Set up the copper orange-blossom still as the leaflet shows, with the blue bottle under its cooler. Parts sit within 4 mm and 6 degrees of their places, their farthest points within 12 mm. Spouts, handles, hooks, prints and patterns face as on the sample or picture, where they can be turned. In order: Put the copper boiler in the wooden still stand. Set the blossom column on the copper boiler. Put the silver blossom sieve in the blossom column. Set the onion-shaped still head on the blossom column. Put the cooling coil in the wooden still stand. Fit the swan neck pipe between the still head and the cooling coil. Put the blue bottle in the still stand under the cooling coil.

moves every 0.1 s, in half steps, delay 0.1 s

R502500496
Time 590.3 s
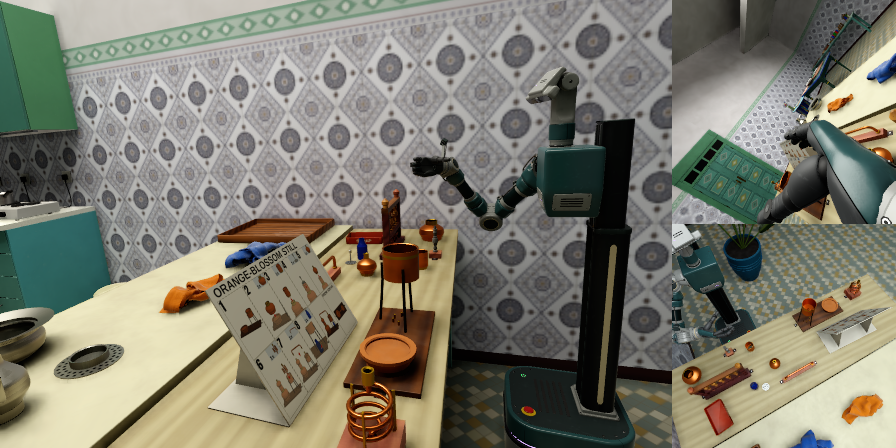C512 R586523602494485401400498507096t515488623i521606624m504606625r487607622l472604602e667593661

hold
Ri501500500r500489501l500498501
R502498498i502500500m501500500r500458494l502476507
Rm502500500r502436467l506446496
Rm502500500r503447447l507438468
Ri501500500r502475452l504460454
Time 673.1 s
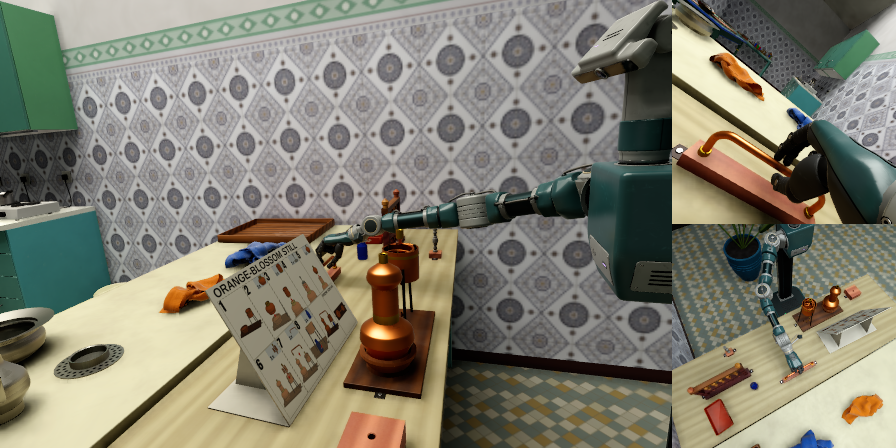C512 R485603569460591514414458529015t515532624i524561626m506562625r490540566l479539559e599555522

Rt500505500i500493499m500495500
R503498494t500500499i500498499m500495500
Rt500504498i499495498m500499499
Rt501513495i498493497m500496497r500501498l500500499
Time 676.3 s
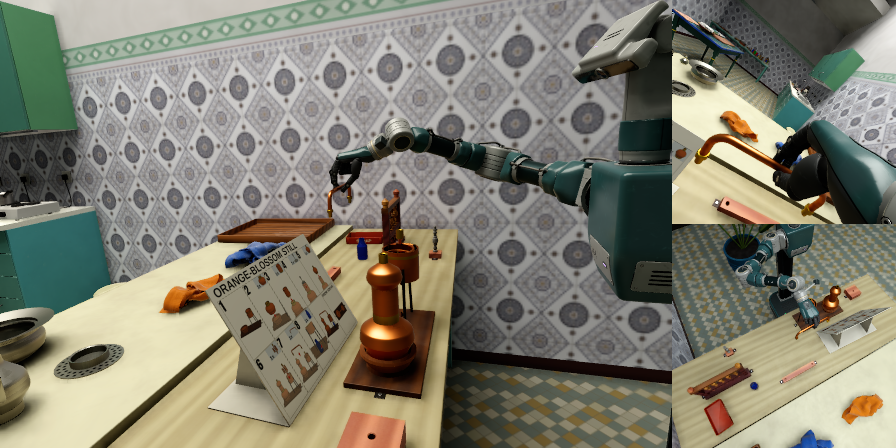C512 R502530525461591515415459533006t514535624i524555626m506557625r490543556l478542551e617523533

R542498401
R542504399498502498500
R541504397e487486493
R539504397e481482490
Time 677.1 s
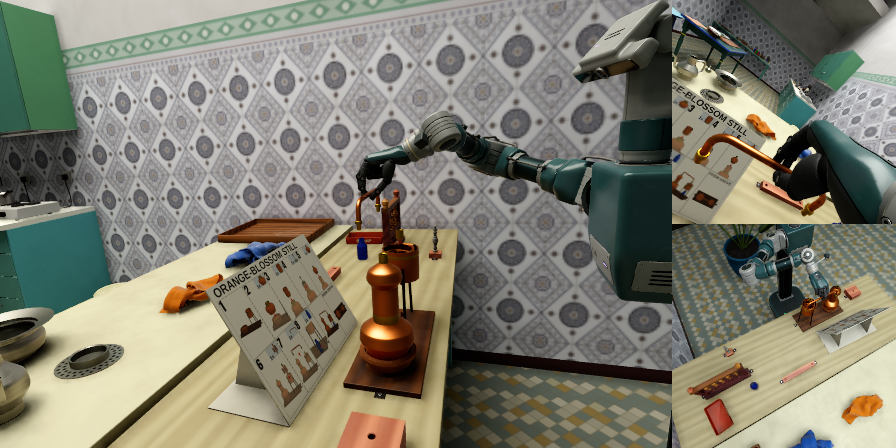C512 R520531480462591514416459535006t514535624i524555626m506557625r490543556l478542551e609516529

R540504401498502498500e450476467
R533504416e454480469
R525506435e463486472
R516512462e478496484
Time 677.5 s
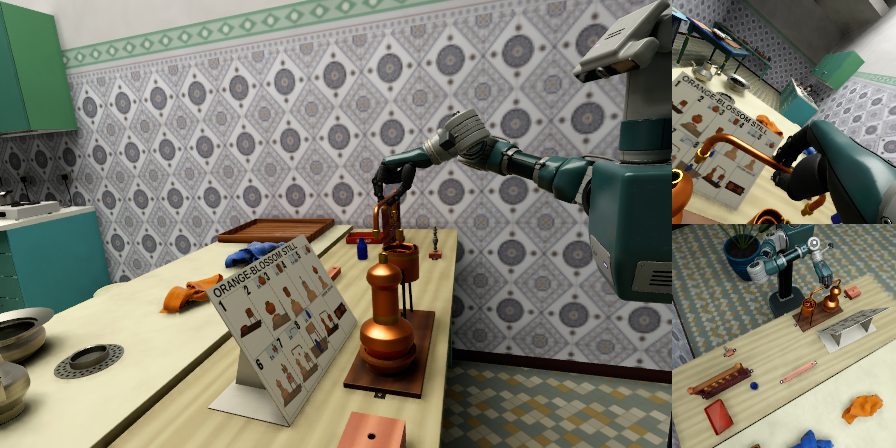C512 R526532464463592514416460536006t514535624i524555626m506557625r490543556l478542551e602513523

R508518481t505521492m499490495e492506497
R503514494
hold
hold
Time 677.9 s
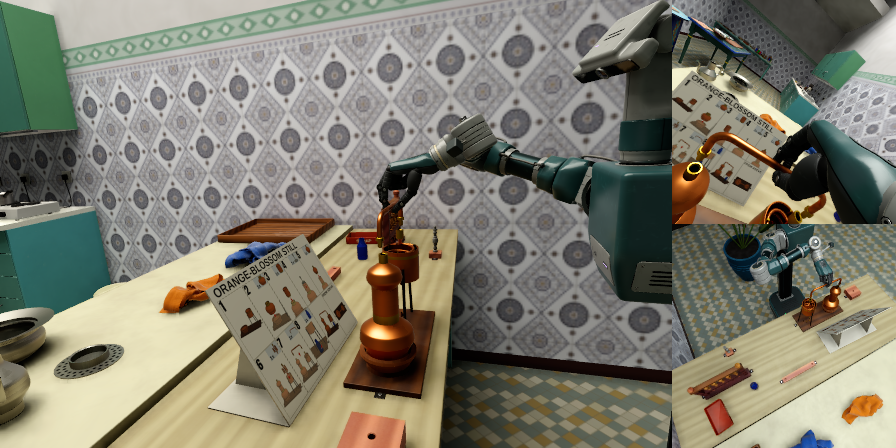C512 R528535461463592513416460536006t515535624i524555626m505556625r490543556l478542551e598513521

R502500496
hold
R500502498
R500502500
R500502500
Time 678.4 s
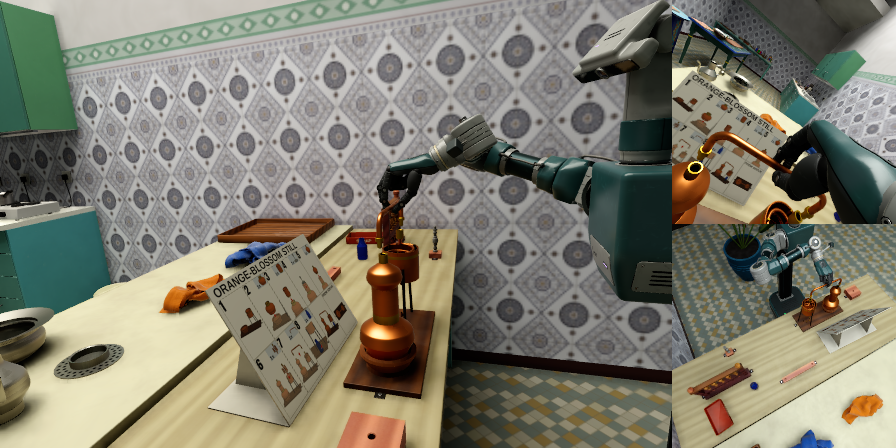C512 R528536461463592513415461536006t515535624i524555626m505556625r490543556l478542551e598513521

hold
hold
R502500496502494498500
R502502498502488496500t503521492m500492496
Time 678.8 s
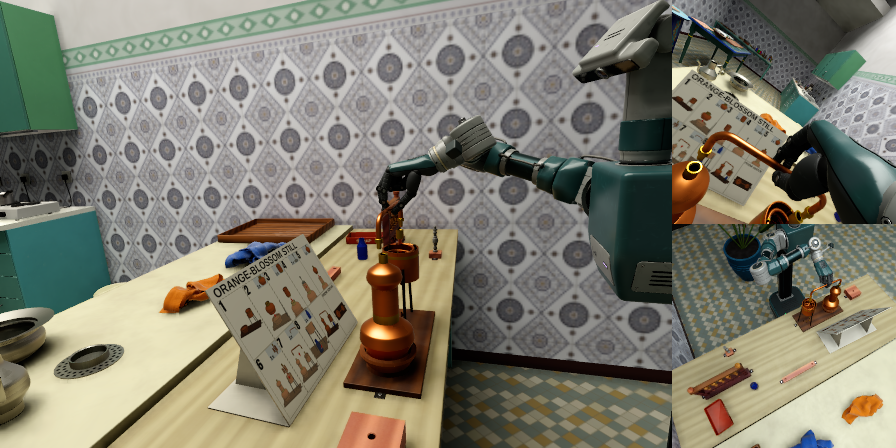C512 R527536461463592513415461536006t515535624i524555626m505556625r490543556l478542551e599513522

hold
hold
R502498496
hold
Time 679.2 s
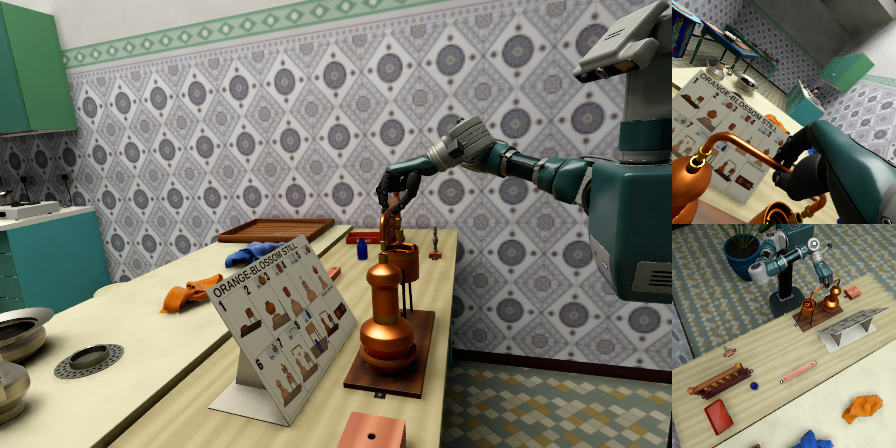C512 R528537461464593512413462531006t515535624i524555626m506556625r490543556l478542551e600514523

hold
hold
hold
R502498498
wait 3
R502500498
R502504498
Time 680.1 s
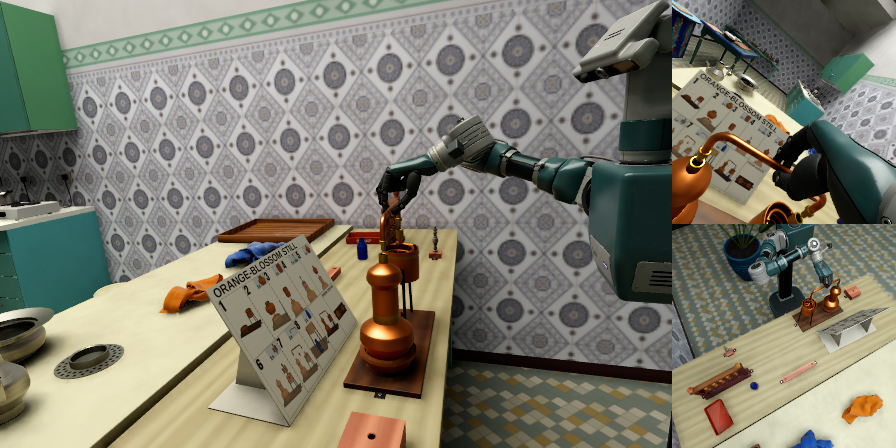C512 R528536461464592512413462531006t515535624i524555626m506556625r490543556l478542551e600514523

R502508496500500502500
R502510496
R502510496
R502510498
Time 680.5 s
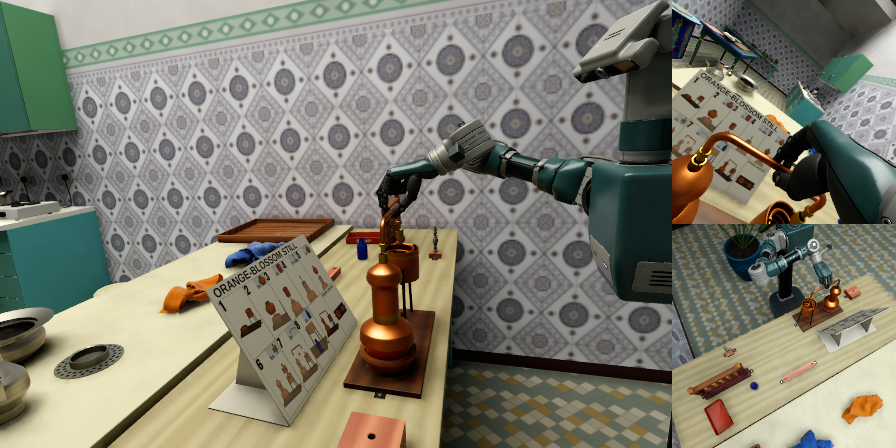C512 R528538461463592512413461531006t515535624i524555626m506556625r490543556l478542551e600515523

R502510498
R502510498
R500510498
R502510498
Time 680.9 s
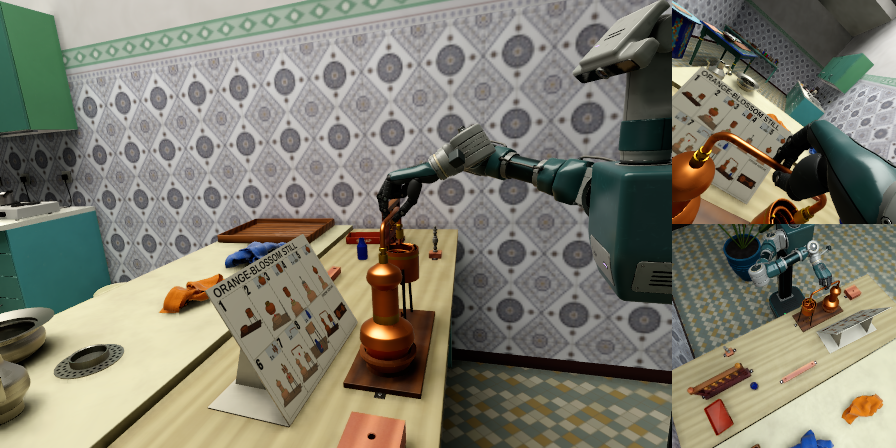C512 R528541461463592512413461531005t515535624i524555626m506556625r490543556l478542551e600517524

R502510498
R502504496t501513495
R502502496m500497499
hold
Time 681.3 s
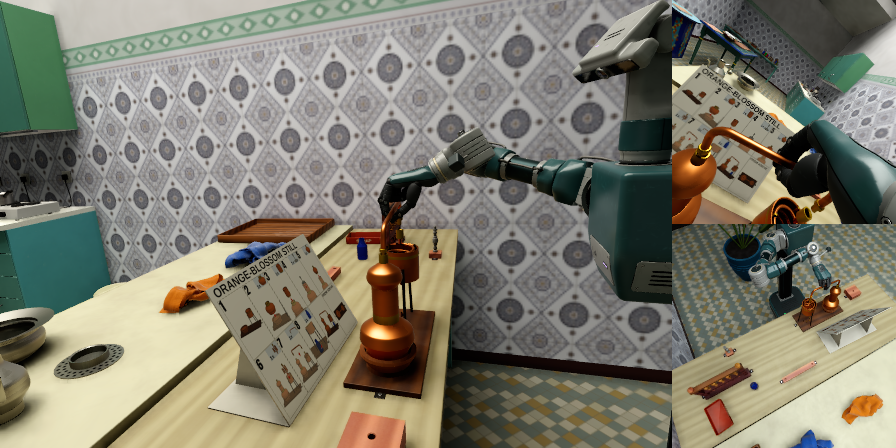C512 R528542461463592512413461531000t515544621i523551624m505551622r490543556l478542551e600517524

Rt502513495i498491497m500496499
hold
Ri498490496m500496498
R500500496t502514494i498489496m500495498
R500502496
R498504498
R498506498
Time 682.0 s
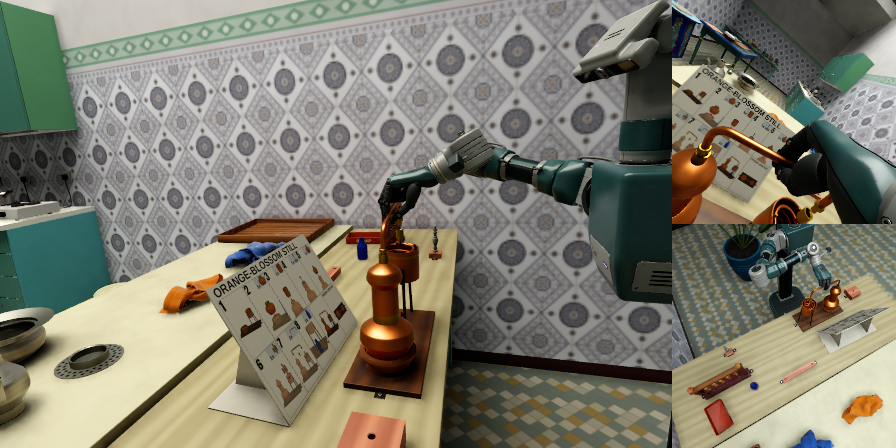C512 R527543461463592512413461531000t515544622i524551625m506550623r490543556l478542551e600518524

R500506498
R500504496
R500502496
hold
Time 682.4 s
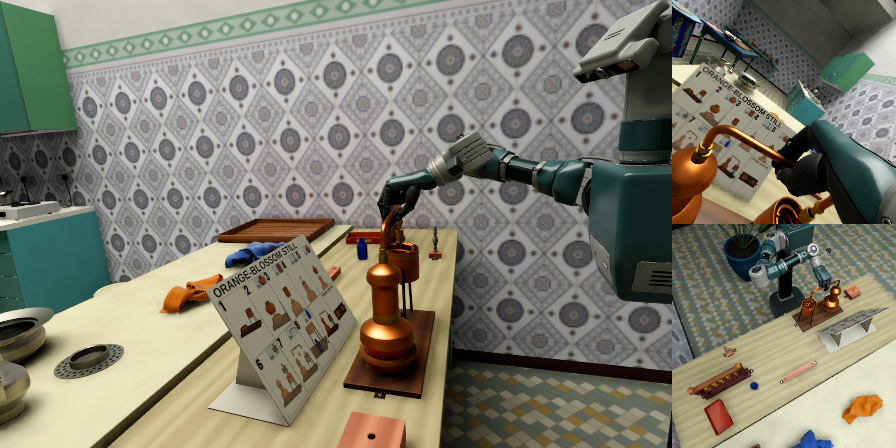C512 R527544462463592512413461531000t515544622i524550625m506550623r490543556l478542551e600519524

Ri497490496
R502498498
hold
Rt502515494
R502500498i497489495
R502502498
R502506498m500495497
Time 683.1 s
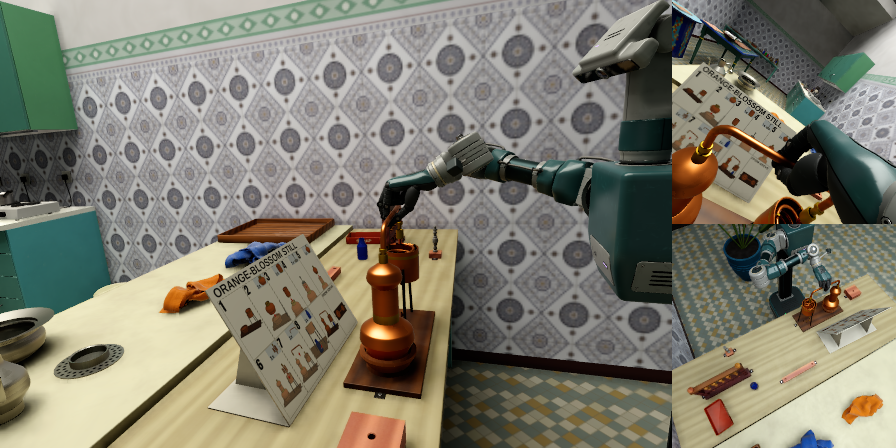C512 R527545462463592512413461531000t515544622i524550625m506550623r490543556l478542551e600519524

R502506498t503515493
R502508498
R502508496
R500506496
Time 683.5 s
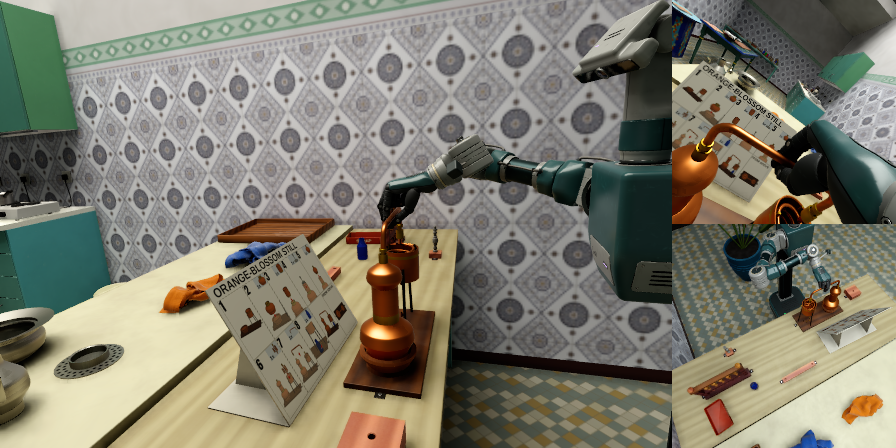C512 R527546462463592512413461531000t516544622i525549625m506549623r490543556l478542551e600520524

R500504496
R502502498
hold
hold
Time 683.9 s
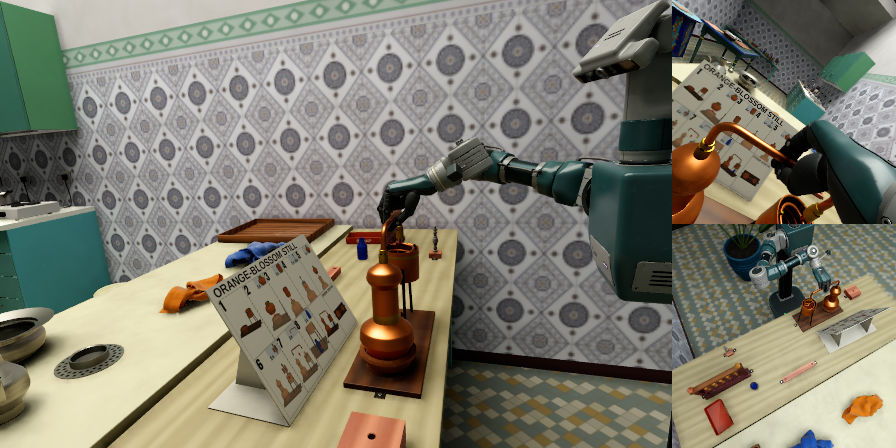C512 R527547462463592512413461531000t516545622i525549625m506549623r490543556l478542551e600520524

Rt503515494i495489495
Rt501508497i497494498m500498499
Rt501500500i501500500m500499500
Rt500499500i501500500m500501500
Rt500499500i501501500m500502500
Rt500498499i500502499m500503499
